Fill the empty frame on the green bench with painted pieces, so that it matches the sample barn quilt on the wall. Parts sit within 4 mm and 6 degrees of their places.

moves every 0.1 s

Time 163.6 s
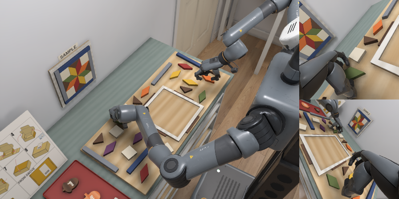C550 R569754495499600502402498518025t517518608i527575609m506544575r487540567e658663534 L465786454500600501552500414028t518484608i527424609m506456575r487459567e521722357

R500507500
R500515500e485494500
R500526500e472490498
R500533500e461490496
R500533499e461495497
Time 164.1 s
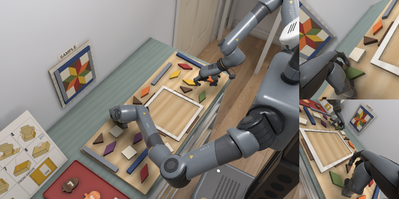C550 R569766496499600502402499518025t517518608i527575609m506544575r487540567e647660533 L465786455500600501552500414028t518484608i527424609m506456575r487459567e521722357

R500528499e470503500
R500519499e481507501
R500511500e490505501
hold
R500501500
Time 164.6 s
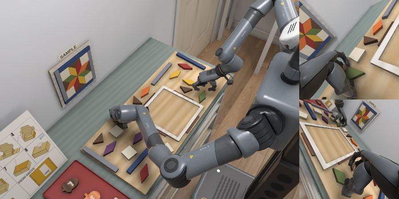C550 R568774495499600502402499518025t517518608i527575609m506544575r487540567e637662533 L465786455500600501552500414028t518484608i527424609m506456575r487459567e521722357

hold
hold
R501500500499500500500
hold
hold
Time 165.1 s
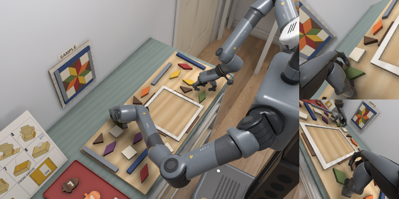C550 R569774495499600501402499518025t517518608i527575609m506544575r487540567e638662533 L465786455500600501552500414028t518484608i527424609m506456575r487459567e521722357

hold
R500493500
R500485500
R500475501501500500500
R500468501
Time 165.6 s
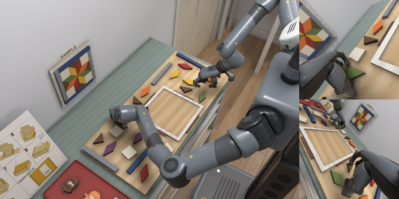C550 R568766496499600502402498518025t517518608i527575609m506544575r487540567e642659532 L465786454500600501552500414028t518484608i527424609m506456575r487459567e521722357

R500467500
R500472499e528499499
R500481500e520503501
R500489500
hold
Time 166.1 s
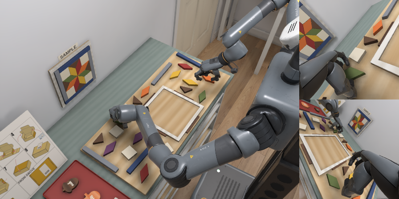C550 R569755495499600502402498518025t517518608i527575609m506544575r487540567e654657532 L465786455500600501552500414028t518484608i527424609m506456575r487459567e521722357

hold
R500500500
hold
hold
R500500500499501500500
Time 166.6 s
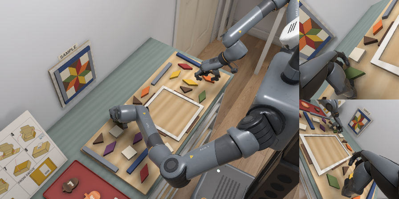C550 R569755495499600501402498518025t517518608i527575609m506544575r487540567e655657532 L465786454500600501552500414028t518484608i527424609m506456575r487459567e521722357

R500499499496503501500
R500499498491506502500e507502500
R499498497487509502500
R498496497483512503500e512505500
R496495496478516504500e516506501
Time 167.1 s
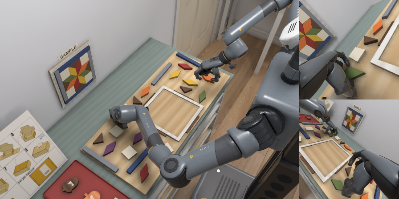C550 R568754494494598483405499531025t517518608i527575609m506544575r487540567e659659532 L465786454500600501552500414028t518484608i527424609m506456575r487459567e521722357

R494491494473518506500e518510501
R491487494469520507500e520513502
R488482495465522508500e521516502
R485478496460524510500e521519502
R482473499456525511500e520523503
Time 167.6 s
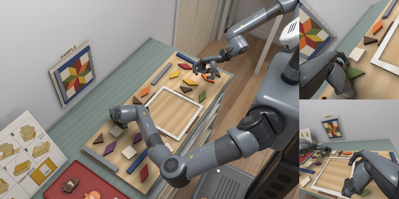C550 R560743489461564434425519563025t517518608i527575609m506544575r487540567e669666532 L465786454500600501551500414028t518484608i527424609m506456575r487459567e521722357

R481469503453525512500e518527504
R481467508451525512500e516530505
R482466513448524513500e513534505
R483468518446523513500e509536506
R486472522446521513500e504537505
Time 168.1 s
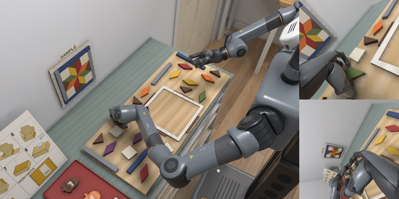C550 R549723496424481438442563552025t517518608i527575609m506544575r487540567e676682535 L465786454500600501552501414028t518484608i527424609m506456575r487459567e521722357

R489481526446520513500e499538505
R491488527447518512500e495536506
R493496525449516511500e491533505
R495505522452514510500e489533504
R496511518455512509500e486529504
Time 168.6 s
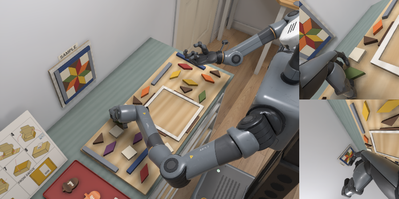C550 R545718511425435506435576501025t517518608i527575609m506544575r487540567e673700537 L465786454500600501552500414028t518484608i527424609m506456575r487459567e521722357

R496517513459511507500e483526504
R497520509464510505500e482522503
R498522504468508504500e482519502
R498522501473507504500e483517502
R499520499478506503500e485515501
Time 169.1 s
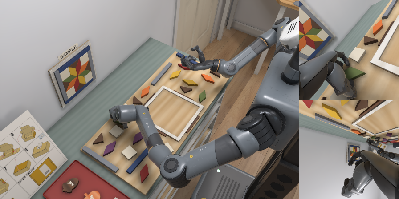C550 R544730516436446555425559470025t517518608i527575609m506544575r487540567e664712539 L465786454500600501552500414028t518484608i527424609m506456575r487459567e521722357

R500517498482505501500e488510501
R500513497486503500500e490505501
R500509497491502501500e493504501
hold
R500501500499501500500
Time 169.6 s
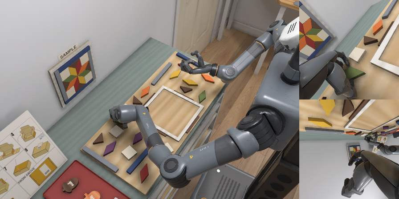C550 R544735515440456566422551464025t517518608i527575609m506544575r487540567e659716539 L465786454500600501552500414028t518484608i527424609m506456575r487459567e521722357

R500500500
hold
hold
hold
R500499500501499500500
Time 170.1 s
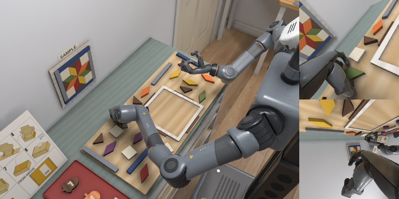C550 R544735515440456567422552464025t517518608i527575609m506544575r487540567e659716539 L465786454500600501552500414028t518484608i527424609m506456575r487459567e521722357

R500496501503499500500
R501492502507498499500e507496499
R501489503510497499500e511496498
R501487503514497499500e512494499
R501484502518496498500e513492498
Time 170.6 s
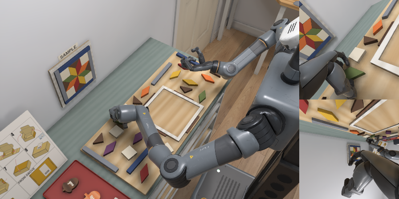C550 R544730516436446555425559470025t517518608i527575609m506544575r487540567e663714539 L465786454500600501552500414028t518484608i527424609m506456575r487459567e521722357

R502482501521495497500e515488498
R503481499525494496500e517487497
R503481497529493496500e518485497
R504482494533492495500e517482496
R504485490536491493500e518479496
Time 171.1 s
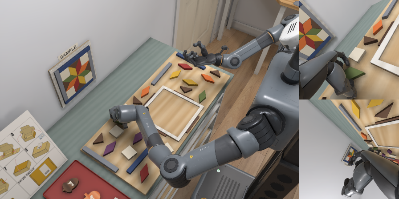C550 R546719513426435514434575497025t517518608i527575609m506544575r487540567e672706537 L465786455500600501552500414028t518484608i527424609m506456575r487459567e521722357

R505490486540490492500e515478495
R506495482543488491500e515475495
R506501479545487490500e512473496
R507508477546485489500e507472496
R509514477548483489500e504470496
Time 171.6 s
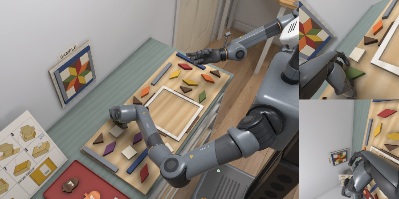C550 R549721500420467450443569545025t517518608i527575609m506544575r487540567e679692535 L465786454500600501552500414028t518484608i527424609m506456575r487459567e521722357

R511521478548482488500e501469497
R513525480548481488500e497470496
R515528483548479488500e494472497
R517530486547478488500e490473498
R517529490545477488500e486473499
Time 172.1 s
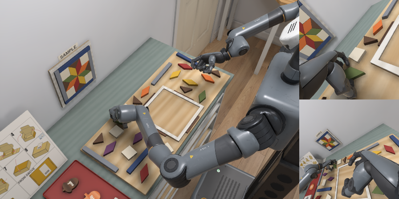C550 R558738491446543428433530568025t517518608i527575609m506544575r487540567e677677533 L465786455500600501552500414028t518484608i527424609m506456575r487459567e521722357

R516527495542477488500e483475499
R515524498539477489500e482478501
R514521500537477490500e482482501
R512517502534479492500e482486501
R509512504530480493500e483489501
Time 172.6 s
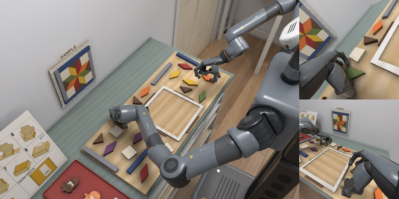C550 R566751492483591461412503547025t517518608i527575609m506544575r487540567e668667533 L465786454500600501552500414028t518484608i527424609m506456575r487459567e521722357

R506508505526482494500e484491501
R504506504523484495500e484493501
R503504503519486496500e486495501
R502502502516489497500e489497501
R501500502512492498500
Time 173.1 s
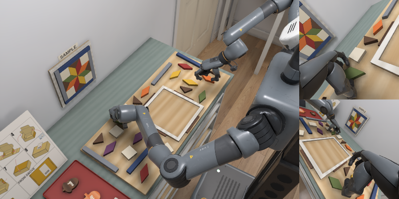C550 R569754495497600495403498522025t517518608i527575609m506544575r487540567e660664534 L465786454500600501552500414028t518484608i527424609m506456575r487459567e521722357

R500500501509494498500
R500500501505496499500e497500501
hold
hold
hold
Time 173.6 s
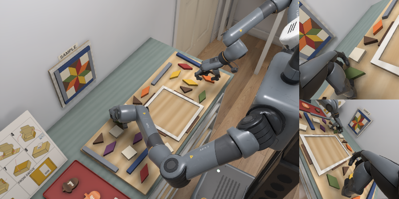C550 R569754496499600501402498518025t517518608i527575609m506544575r487540567e659663534 L465786455500600501552500414028t518484608i527424609m506456575r487459567e521722357

hold
R500506499
R500515500e483492498
R500526500e469488497
R499533500e460490496
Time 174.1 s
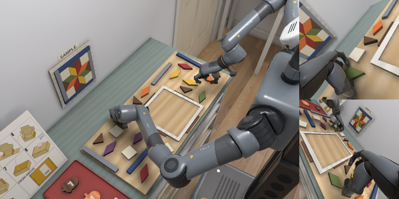C550 R569762495498600501402498518025t517518608i527575609m506544575r487540567e652661533 L465786455500600501552501414028t518484608i527424609m506456575r487459567e521722357

R500533500e461496497
R500528500
R501519499
R501511499
R500504500
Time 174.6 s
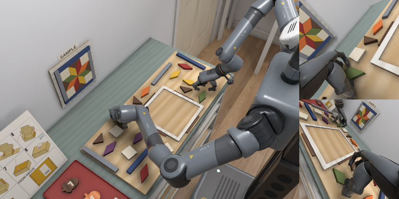C550 R569774495499600501402499518025t517518608i527575609m506544575r487540567e638661533 L465786454500600501552500414028t518484608i527424609m506456575r487459567e521722357

R500501500
hold
hold
hold
R500493500
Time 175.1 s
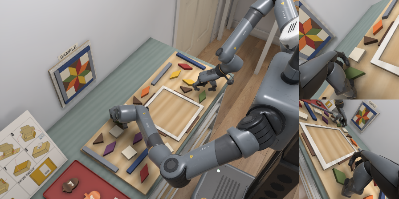C550 R569773495499600501402498518025t517518608i527575609m506544575r487540567e637662533 L465786455500600501552500414028t518484608i527424609m506456575r487459567e521722357

R500485500
R500475501
R501468501500501500500
R501467500
R500472500e527498498
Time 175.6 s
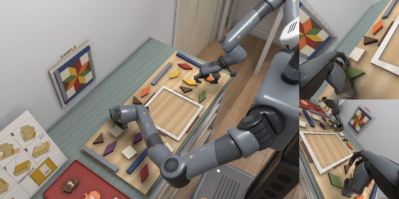C550 R569760496498600501402498519025t517518608i527575609m506544575r487540567e649656532 L465786454500600501552500414028t518484608i527424609m506456575r487459567e521722357

R500481500e519503499
R500490500e511502500
R500496500e504501500
hold
hold
